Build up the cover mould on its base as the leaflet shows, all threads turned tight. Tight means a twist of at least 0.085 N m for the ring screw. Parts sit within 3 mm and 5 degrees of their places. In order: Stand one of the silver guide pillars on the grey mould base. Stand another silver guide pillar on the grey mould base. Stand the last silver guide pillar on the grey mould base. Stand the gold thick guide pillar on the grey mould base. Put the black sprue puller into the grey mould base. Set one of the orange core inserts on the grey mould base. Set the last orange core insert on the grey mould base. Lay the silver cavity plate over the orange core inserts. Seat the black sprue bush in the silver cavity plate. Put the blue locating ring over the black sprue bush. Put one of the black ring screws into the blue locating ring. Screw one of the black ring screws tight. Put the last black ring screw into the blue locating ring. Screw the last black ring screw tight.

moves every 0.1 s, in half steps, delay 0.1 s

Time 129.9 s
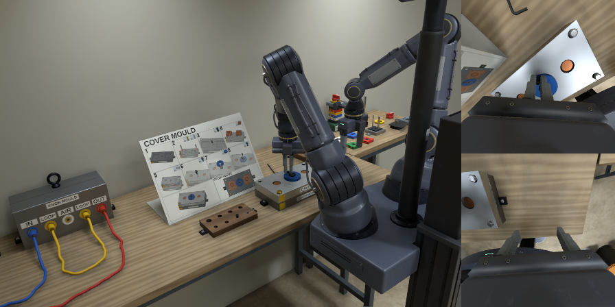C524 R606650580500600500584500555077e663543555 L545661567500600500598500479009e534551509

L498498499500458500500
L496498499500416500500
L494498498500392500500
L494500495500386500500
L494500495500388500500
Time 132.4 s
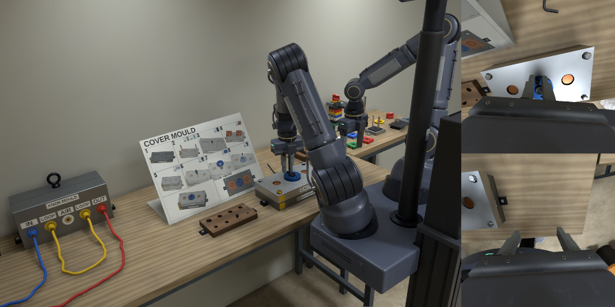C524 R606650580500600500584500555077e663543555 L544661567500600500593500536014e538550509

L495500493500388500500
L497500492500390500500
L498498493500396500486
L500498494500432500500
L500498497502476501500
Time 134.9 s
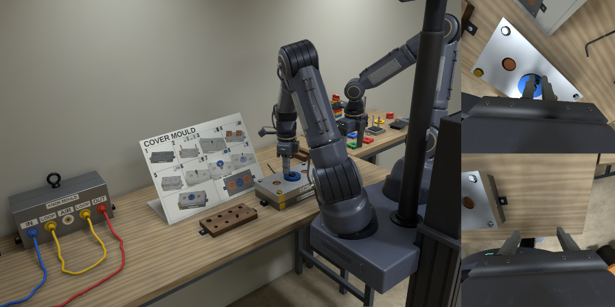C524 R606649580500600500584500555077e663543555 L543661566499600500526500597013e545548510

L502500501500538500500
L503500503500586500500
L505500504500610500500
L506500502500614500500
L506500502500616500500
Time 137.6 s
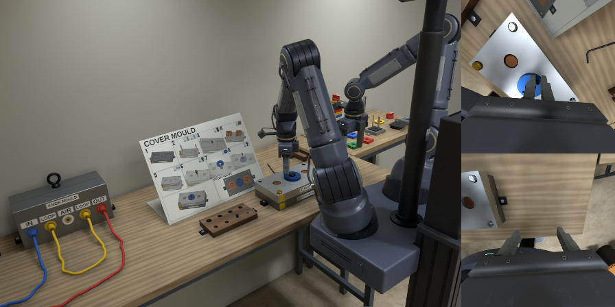C524 R606650580500600500584500555077e663543555 L543661566499600500521500598009e546548510

L505498504500610500500
L506498502500612500500
L506498502500614500500
L507498501498614499500
L508498499498610499500
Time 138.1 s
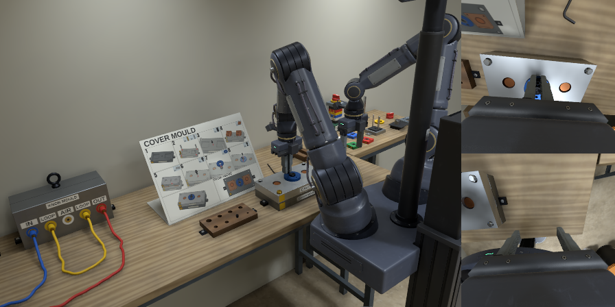C524 R606650580500600500584500555077e664543555 L544661567499600500589501546009e539550509

L507498498500602500510
L504498498500570500505
L501498498500524500500
L498498499500462500500
L496498499500414500500
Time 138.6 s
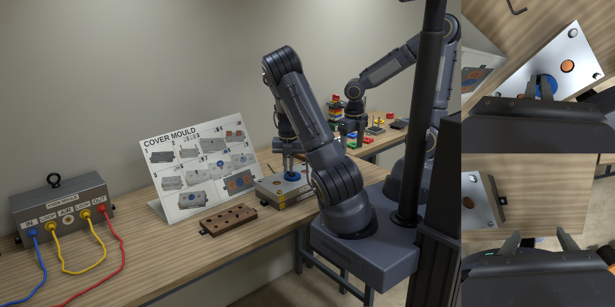C524 R606649580500600500584500555077e664543555 L545661567499600500598501479009e534551509

L494498498500392500500
L495498496500386500500
L495500493500388500500
L495500493502386501500
L495500493502390501500
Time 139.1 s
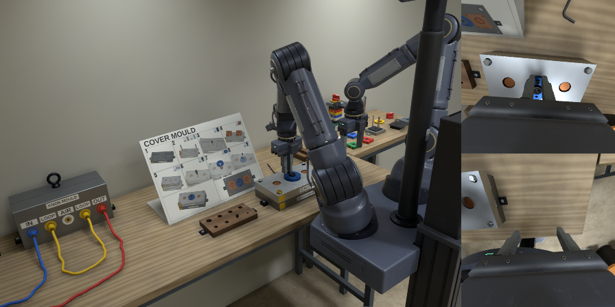C524 R606650580500600500584500555077e663543555 L544661567500600500578500562014e540549510

L498498493500398500486
L500498494501432498500
L500498497500476500500
L500500500500536500500
L503500503500584500500
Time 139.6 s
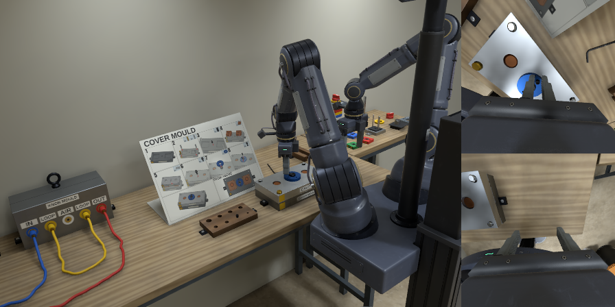C524 R606650580500600500584500555077e663543555 L543661566500600500521500598009e546548510

L505500504500610500500
L505500504500616500500
L506500502500616500500
L507500501500614500500
L507500501500610500500
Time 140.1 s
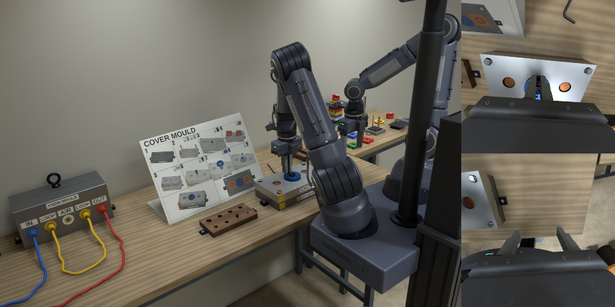C524 R606650580500600500584500555077e663543555 L544661567499600500589501546008e539550509

L507500498500604500510
L504500498500570500506
L501500498500524500500
L498500499500462500500
L497500497501414498500
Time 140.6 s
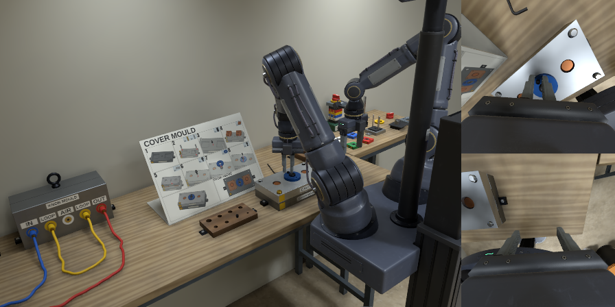C524 R606650580500600500584500555077e663543555 L545661567499600500598501479014e534551509

L494498498501390498500
L495498496500386500500
L495498496500386500500
L497498495500386500500e524492502
L495498493502386501500
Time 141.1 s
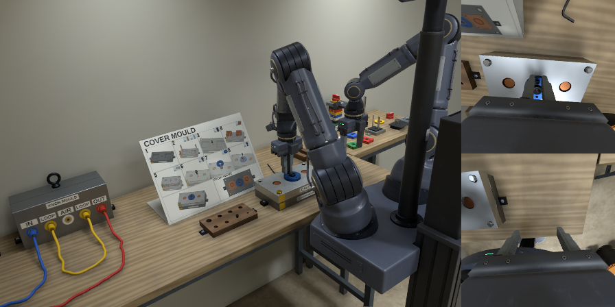C524 R606650580500600500584500555077e663543555 L544661567500600500579500561014e540549510

L497500492502396501486
L500500494500432500500
L501500496500476500500
L500498500500538500500
L502498501500586500500
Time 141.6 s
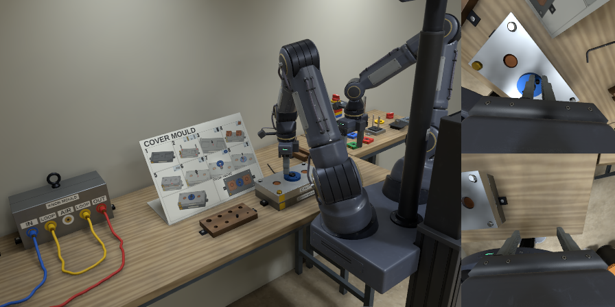C524 R606650580500600500584500555077e663543555 L543661566499600500521500598014e545548510

L505498504500608500500
L505498504500614500500
L506498502500612500500
L506498502500614500500
L507498501500610500500
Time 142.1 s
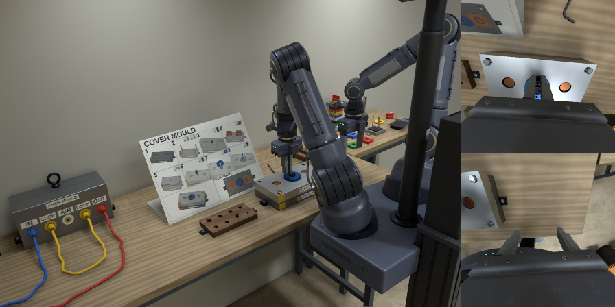C524 R606650580500600500584500555077e663543555 L544662567499600500589500546009e538550509

L506498500500604500500
L506498500500566500500
L503498500500526500500
hold
hold
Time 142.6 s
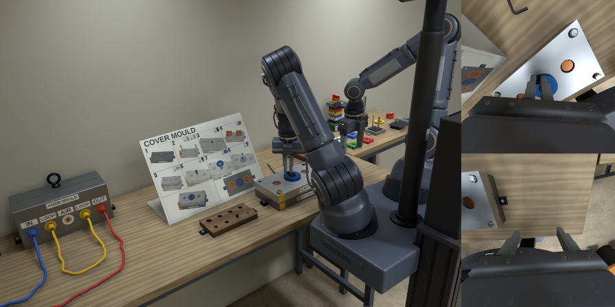C524 R606649580500600500584500555077e663543555 L545662567500600500598500479009e533552509

L501498498500500500510
L501498498500494500505
L498498499500458500500
L496498499500416500500
L494498498500390500500
L495498496500384500500
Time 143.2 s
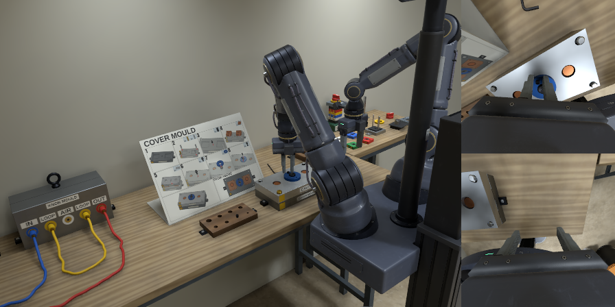C524 R606650580500600500584500555077e663543555 L544661567500600500600500505014e535551509

L495498496502388501500
L495498493502388501500
L497500492500386500500
L497500492501394498486
L500500494500432500500
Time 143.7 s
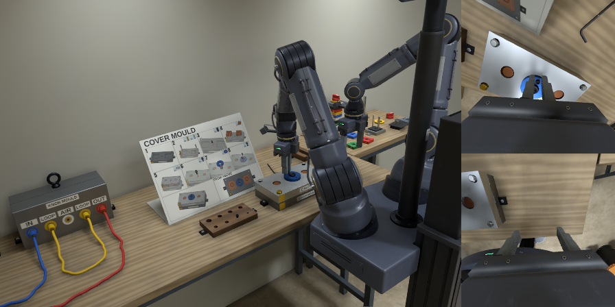C524 R606650580500600500584500555077e663543555 L543661566499600500548500588014e543548510

L500498497500478500500
L503498500500538500500
L503500503500586500500
L505498504500608500500
L506498502500612500500
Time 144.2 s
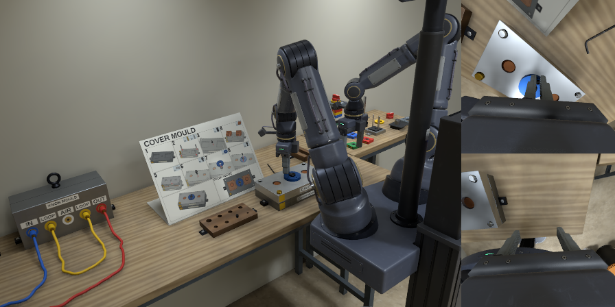C524 R606650580500600500584500555077e663543555 L543661566499600500547500588008e543548510

L506498502500614500500
L507498501500614500500
L508498499500614500500
L507498498500604500510
L505498497498568499506
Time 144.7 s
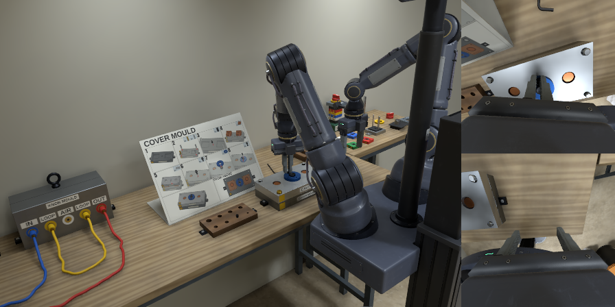C524 R606650580500600500584500555077e663543555 L544661567499600500600501508008e536551509

L503498497498522499500
L498500496500460500500
L495500496502410501500
L495498496502382501500
L495498496500376500500
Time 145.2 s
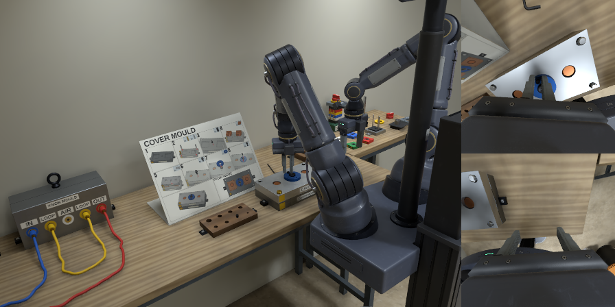C524 R606650580500600500584500555077e663543555 L544661567499600500600501509014e536551509

L497498495501372498500
L497500495501382498486
L498500496500422500500
L500500497500474500500
L501500498500534500500
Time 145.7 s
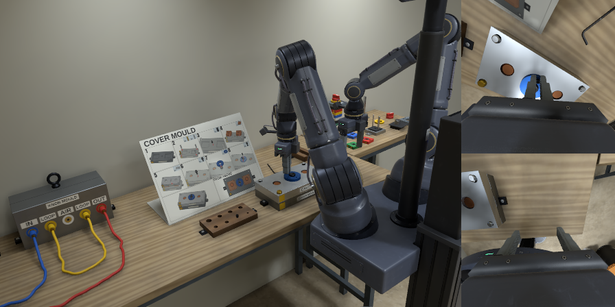C524 R606649580500600500584500555077e663543555 L543661566500600500549500587008e543548510

L502500501500580500500
L504500501500602500500
L504500501500608500500
L504500501500606500500
L506498500500602500510
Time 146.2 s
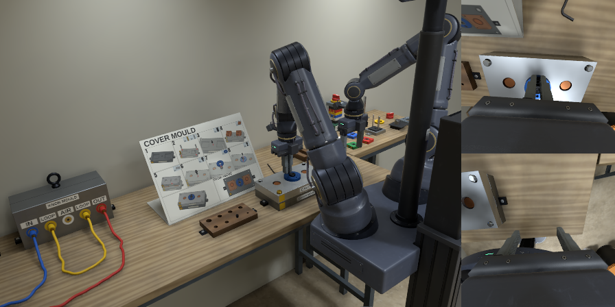C524 R606650580500600500584500555077e663543555 L544661567500600500590500543008e538550509

L504498498500566500506
L501498498500522500500
L498498499500464500500
L497498497502416501500
L497500497502390501500
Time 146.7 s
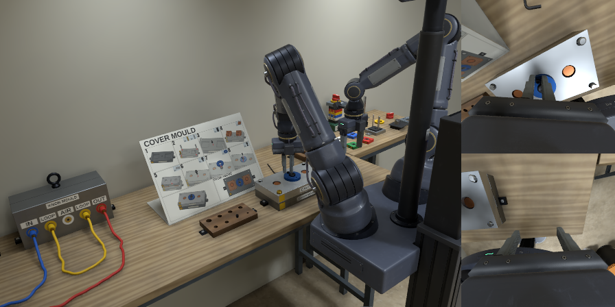C524 R606649580500600500584500555077e663543555 L544661567500600500600500506014e535551509

L497500495500384500500
L497500495500380500500e523494504
L497498495500388500486
L498498496500424500500
L500500497500476500500
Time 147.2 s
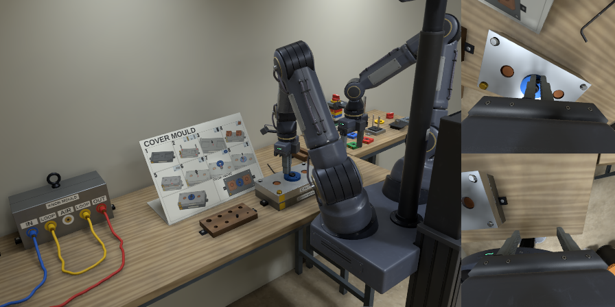C524 R606650580500600500584500555077e663543555 L543661566500600500549500587008e542549509

L503500500500538500500
L503498503500588500500
L504498501500614500500
L504498501500618500500
L506500500500618500500
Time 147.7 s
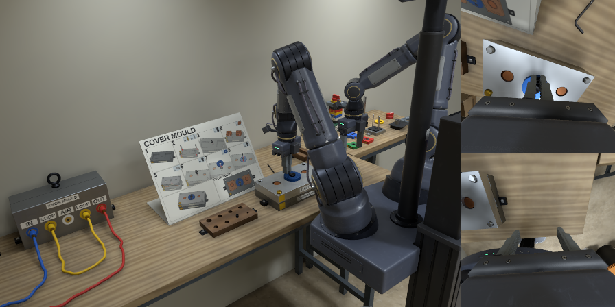C524 R606650580500600500584500555077e663543555 L544661566500600500577501564008e539549509

L506500500500610500500
L504500498500572500500
L501500498500530500500
hold
hold
